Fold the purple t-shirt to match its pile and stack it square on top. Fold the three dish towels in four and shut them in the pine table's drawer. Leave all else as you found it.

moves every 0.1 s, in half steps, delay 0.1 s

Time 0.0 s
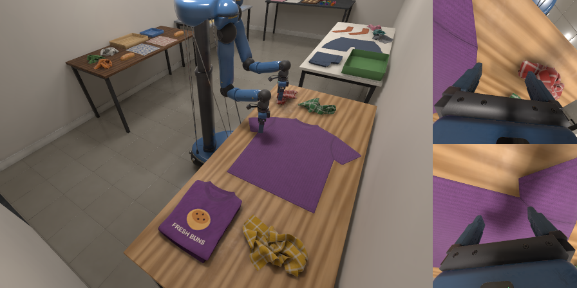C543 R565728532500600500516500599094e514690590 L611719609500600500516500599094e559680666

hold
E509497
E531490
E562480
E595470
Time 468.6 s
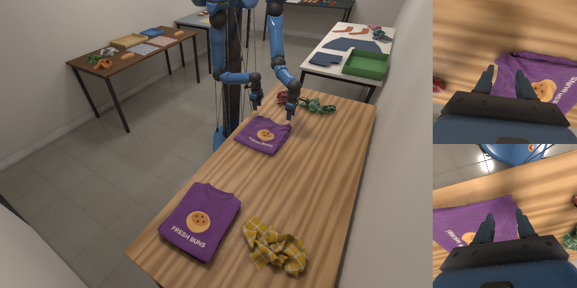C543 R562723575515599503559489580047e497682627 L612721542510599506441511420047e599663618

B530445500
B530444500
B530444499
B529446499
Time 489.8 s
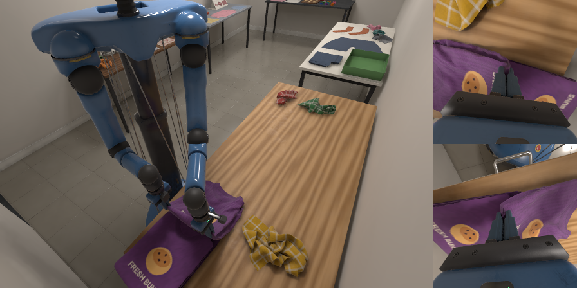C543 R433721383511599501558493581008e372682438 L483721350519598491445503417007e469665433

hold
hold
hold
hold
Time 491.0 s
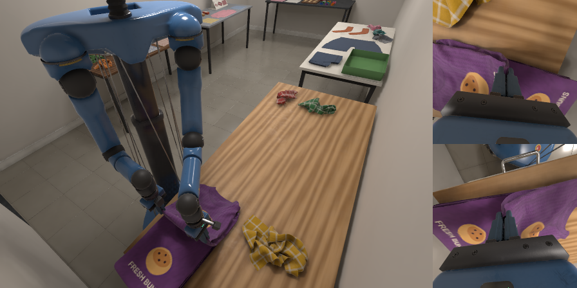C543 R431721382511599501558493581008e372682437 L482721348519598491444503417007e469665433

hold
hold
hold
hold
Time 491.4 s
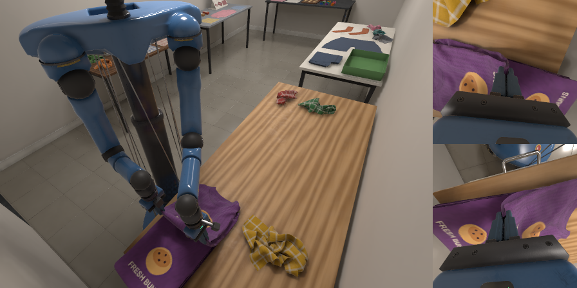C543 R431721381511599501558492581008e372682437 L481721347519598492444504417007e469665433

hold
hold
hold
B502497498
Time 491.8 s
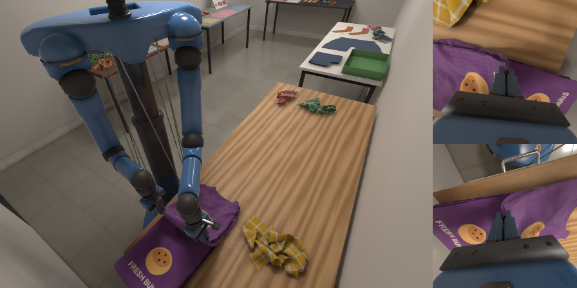C543 R431721381511599501558493581008e372682437 L481721348519598491444503417007e469665433

B508488492
B514479486
B515478484
B510485489
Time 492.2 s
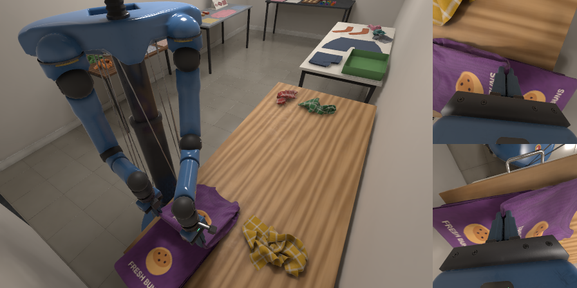C543 R427720377511599500560493580008e368682433 L476720343518598490443503418007e465665427

hold
hold
hold
hold
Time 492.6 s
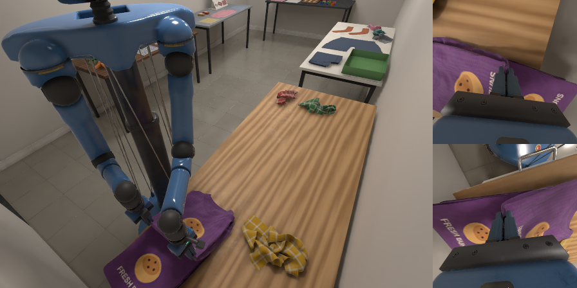C543 R420721370512599501562492578008e365682430 L469721334519598491441505419007e461665421

hold
hold
hold
hold
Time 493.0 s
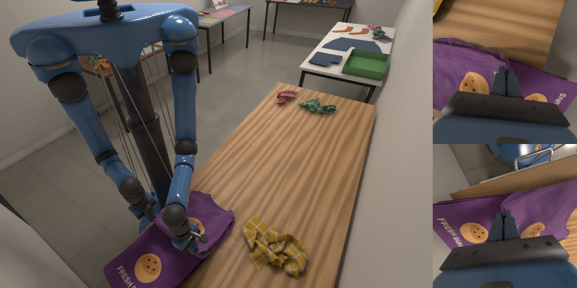C543 R422721371511599501562492578008e365682430 L470721336519598491441504419007e462665422

hold
hold
hold
hold
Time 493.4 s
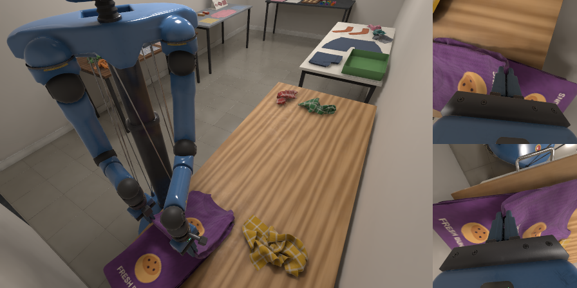C543 R422721372511599501562493578008e365682430 L470721336519598491441503419007e461665421

hold
hold
hold
hold
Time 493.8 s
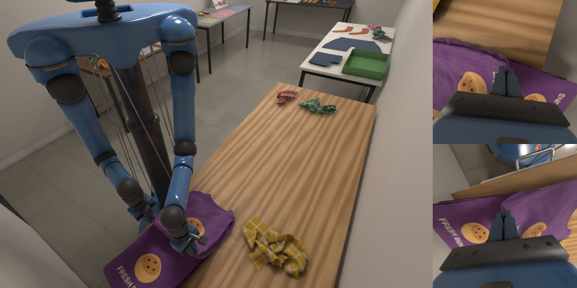C543 R421721371511599501562492578008e365682430 L470721336519598491441504419007e461665422

hold
R498504499503500499500 L498504499
R497512497503500497500 L497512497503500499500
R495518496506500496500 L497518497503500497500
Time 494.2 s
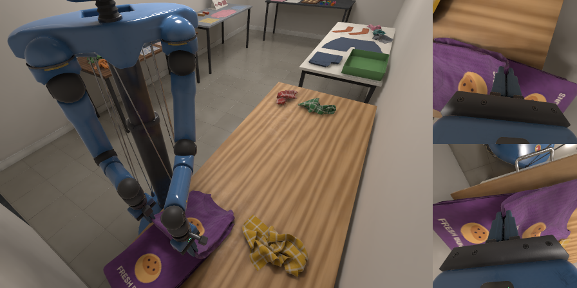C543 R422721371512599502561491578008e365682430 L470722336519598491441504419007e461664421

R495520496509500495500 L497520497503500497500
R497522497510500493500 L497522497504498495500
R496522498508500493500 L497522497504498495500
R496522498507498494500 L495522498503500497500
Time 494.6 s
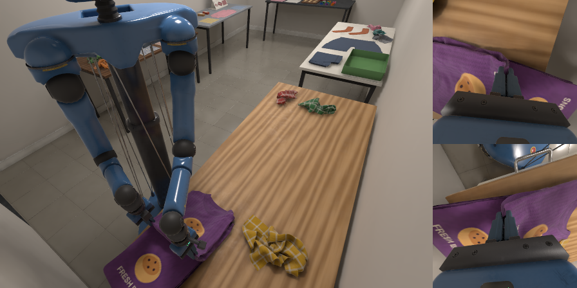C543 R421726371515599507561485578008e365682430 L470726335521598494442508419007e461663418

R498522499506498496500 L496522498503500499500
R499522497503500497500 L497522497
R497524497 L498524499
R496524498 L498524499
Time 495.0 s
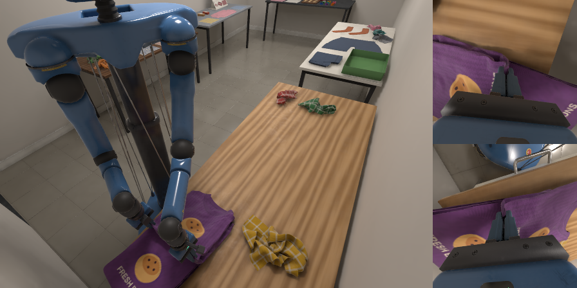C543 R420731370519597512560479577008e365682429 L469731334522597496442510419007e460660415

R498524499 L498522499
R498518499 L498518499
R498512499 L500514500
R499508502 L500510500
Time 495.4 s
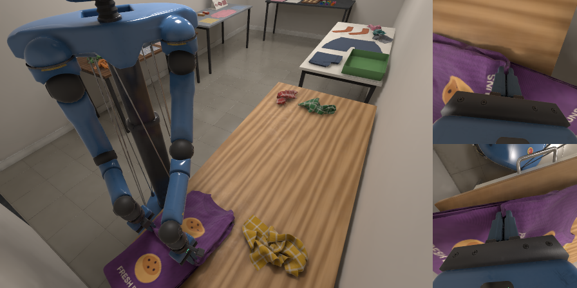C543 R420736369519597512560479577008e365682430 L468735334522597496442510419007e459658414

R502504501
hold
hold
L501500498
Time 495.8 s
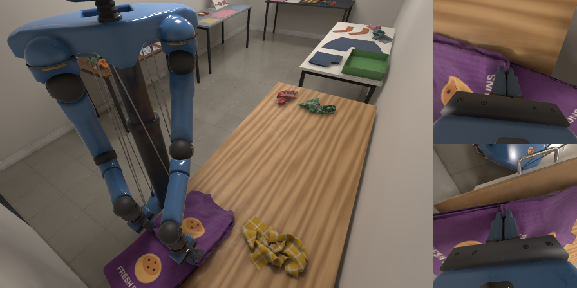C543 R420736370519598512560479577008e365682430 L468736334523597496442510419007e459658413

hold
hold
hold
hold
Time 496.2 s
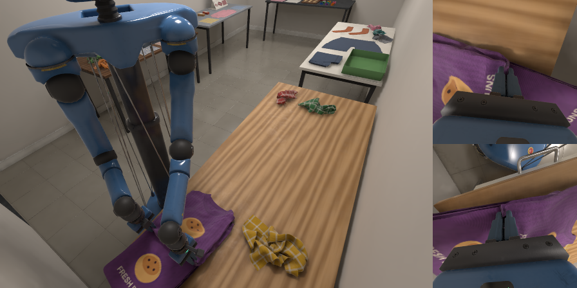C543 R420736370519597512560479577008e365682430 L468735334522597496442510419007e459658413

L500500500
hold
hold
hold
L500500500
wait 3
R500502500500500500510 L500500500500500500511
hold
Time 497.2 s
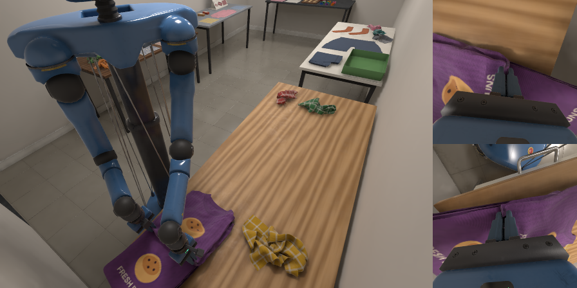C543 R420737369519597512560479577008e365682430 L468735334522597496442510419007e459658413

hold
hold
hold
hold
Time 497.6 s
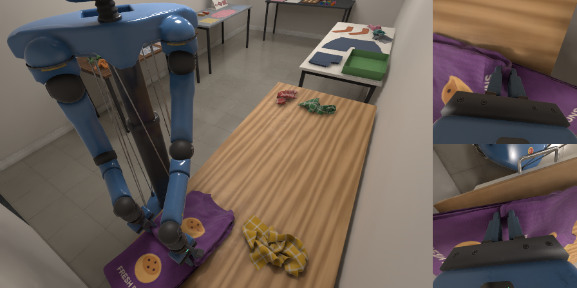C543 R419737369519597512560479577018e365682430 L468735334522597496442510419018e459658413

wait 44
R501500503500500500508 L500500500500500500508
hold
R500500500
hold
R500500500500500500508 L502500501500500500508
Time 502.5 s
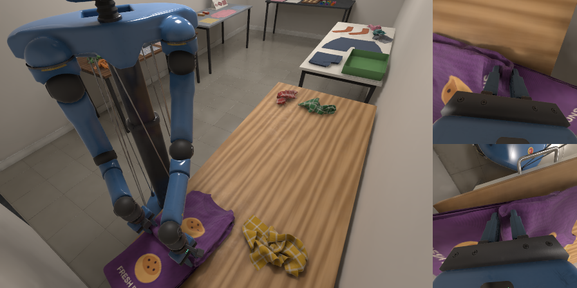C543 R420737370519597512560479577026e365682430 L468735334522597496442510419026e459658413

hold
R500500500500500500506 L500500500500500500506
hold
hold
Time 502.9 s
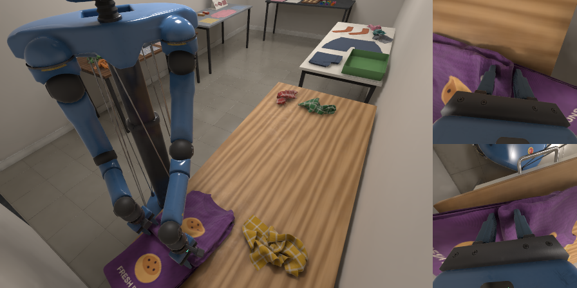C543 R420737369519597512560479577040e365682430 L468735334522597496442510419040e459658413

hold
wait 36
R498482499 L498492499
R494466495502498501505 L497482497501500498503
R491456487499496502500 L494468499
